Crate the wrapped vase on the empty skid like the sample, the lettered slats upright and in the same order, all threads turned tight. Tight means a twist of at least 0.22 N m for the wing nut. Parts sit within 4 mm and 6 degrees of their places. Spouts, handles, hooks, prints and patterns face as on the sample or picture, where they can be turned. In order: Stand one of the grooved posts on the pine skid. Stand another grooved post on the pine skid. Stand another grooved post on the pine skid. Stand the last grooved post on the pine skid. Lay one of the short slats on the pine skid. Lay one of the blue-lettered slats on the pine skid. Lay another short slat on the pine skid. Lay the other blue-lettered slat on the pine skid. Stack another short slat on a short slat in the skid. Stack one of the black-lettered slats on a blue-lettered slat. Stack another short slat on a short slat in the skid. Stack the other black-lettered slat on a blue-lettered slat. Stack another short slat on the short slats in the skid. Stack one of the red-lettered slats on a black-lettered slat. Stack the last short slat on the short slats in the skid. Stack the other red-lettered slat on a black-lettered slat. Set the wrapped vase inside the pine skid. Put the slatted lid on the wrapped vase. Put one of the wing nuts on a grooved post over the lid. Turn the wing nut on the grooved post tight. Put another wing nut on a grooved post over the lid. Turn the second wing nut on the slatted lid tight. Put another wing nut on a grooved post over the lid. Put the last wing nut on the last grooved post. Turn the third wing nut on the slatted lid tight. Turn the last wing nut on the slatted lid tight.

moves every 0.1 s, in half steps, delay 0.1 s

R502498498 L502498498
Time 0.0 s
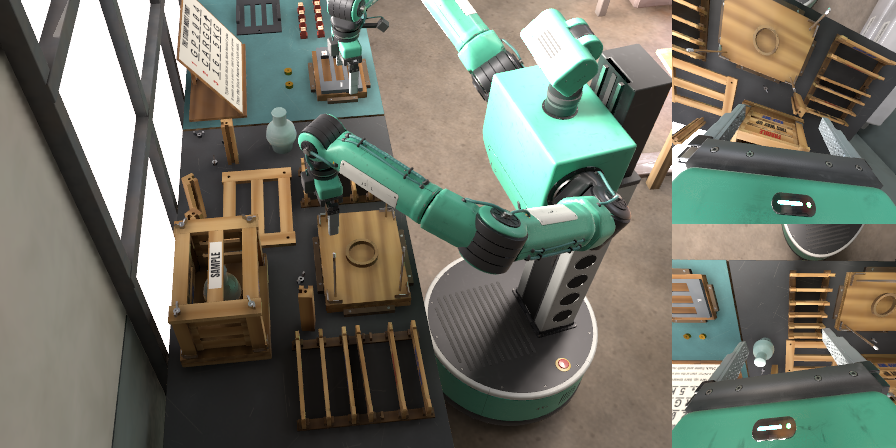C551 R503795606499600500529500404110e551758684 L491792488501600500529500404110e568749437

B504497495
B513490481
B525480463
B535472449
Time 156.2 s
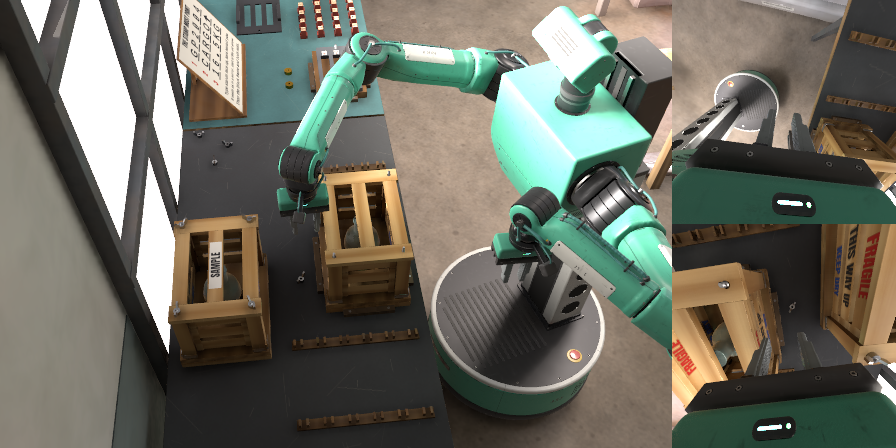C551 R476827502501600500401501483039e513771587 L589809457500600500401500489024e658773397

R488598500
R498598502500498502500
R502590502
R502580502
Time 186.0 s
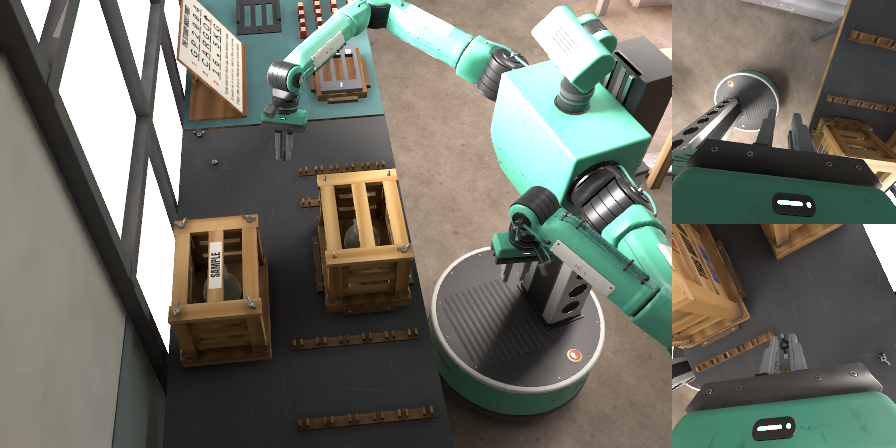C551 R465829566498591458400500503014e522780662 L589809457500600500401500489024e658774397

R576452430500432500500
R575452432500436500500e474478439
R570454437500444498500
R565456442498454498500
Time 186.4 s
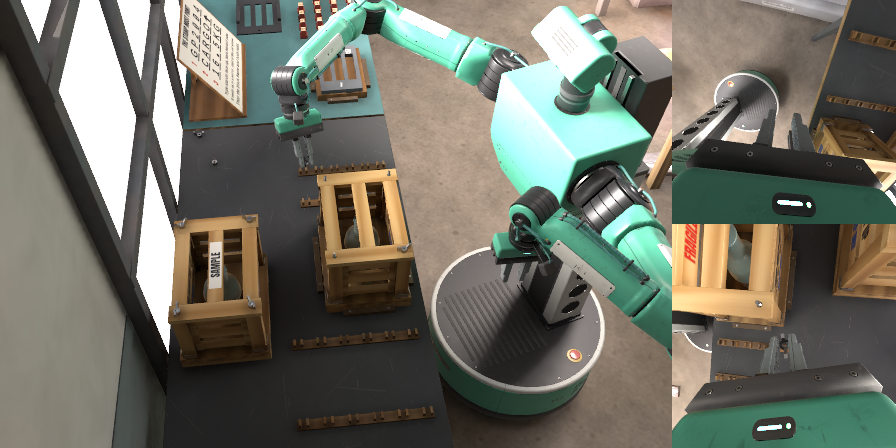C551 R482819551519591463411499454014e517775651 L589809457500600500401500489024e658774397

R548468457498468500500
R532480474500482500500
R515488489500492500500
hold
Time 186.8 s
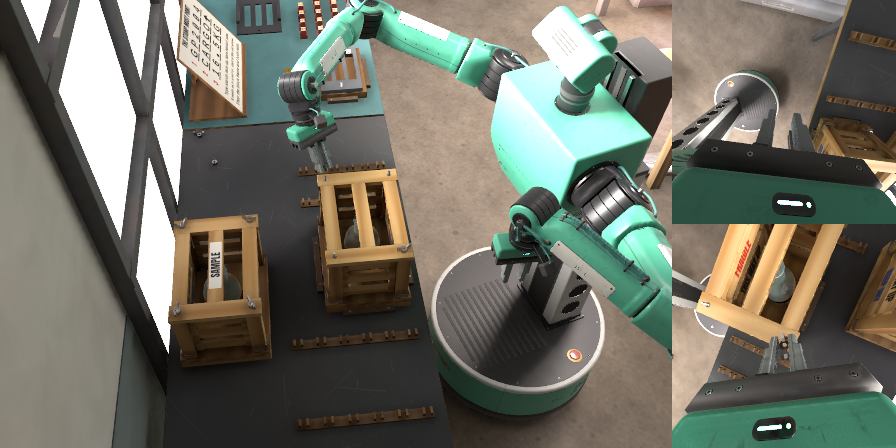C551 R491813542527591468423500436014e515774644 L589809457500600500401500489024e658774397

R502498502
hold
hold
hold
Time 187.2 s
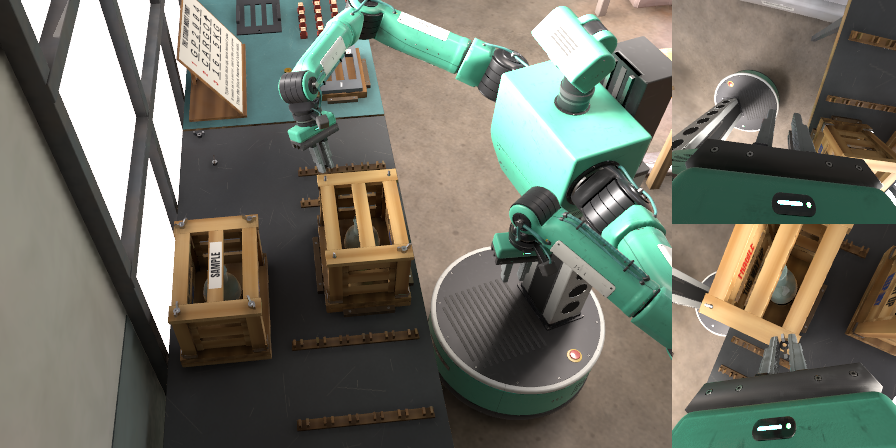C551 R491813542527591468423500436014e515774644 L589809457500600500401500489024e658774397

R502500502
R499500504
hold
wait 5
R504510499
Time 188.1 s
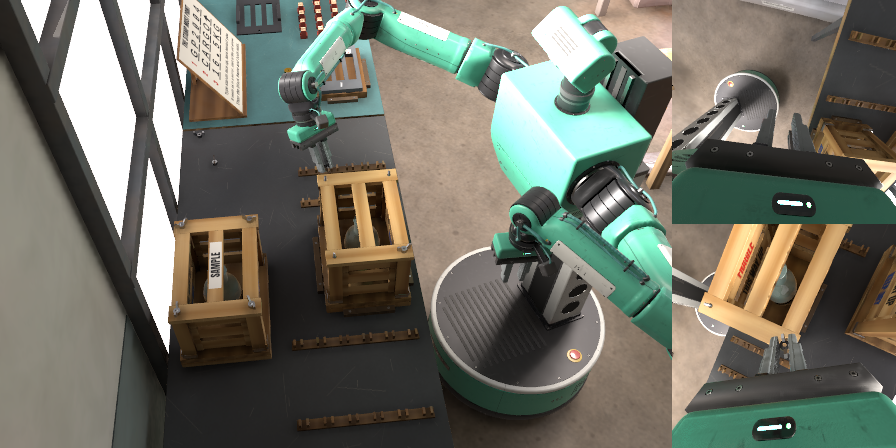C551 R491813543527591468423500436014e515774644 L589809457500600500401500489024e658774397

R505522497
R502524498
R502520502
R502514502
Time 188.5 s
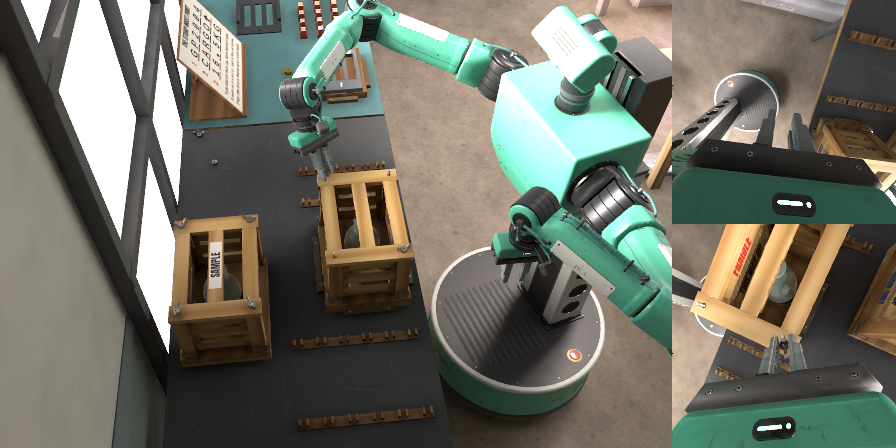C551 R491818542527591468423500436014e514776645 L589809457500600500401500489024e658774397

R502510500
hold
R502500502
hold
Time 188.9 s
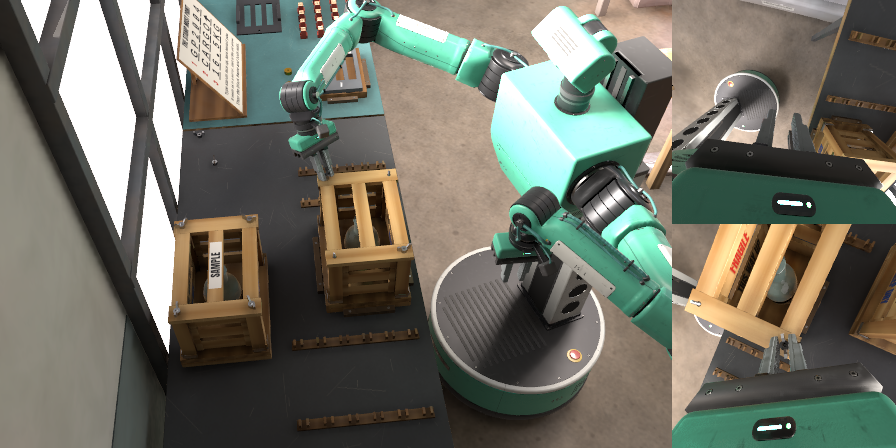C551 R491820542527591468423500436014e514777645 L589809457500600500401500489024e658774397

hold
R502504500
R502510500
hold
R502504502500500500530
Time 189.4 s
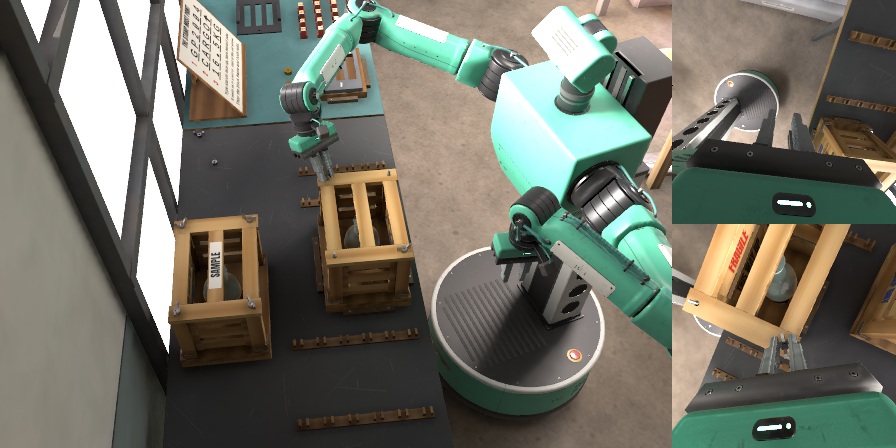C551 R491821542527591468423500436014e514777645 L589809457500600500401500489024e658774397

hold
hold
hold
R502496502500496502500e499492494
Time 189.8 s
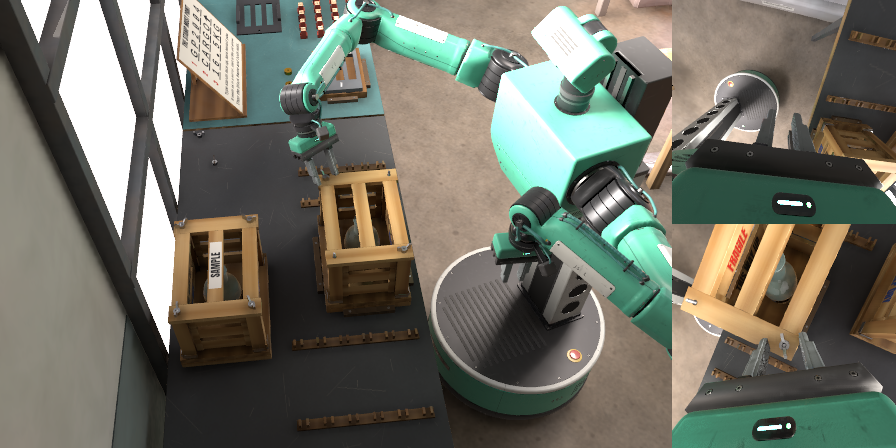C551 R491821542527591468423500436044e514777645 L589809457500600500401500489024e658774397

R502498502503482505500
R502498500508466510500
R502500500513444515500
R500500502514428521500
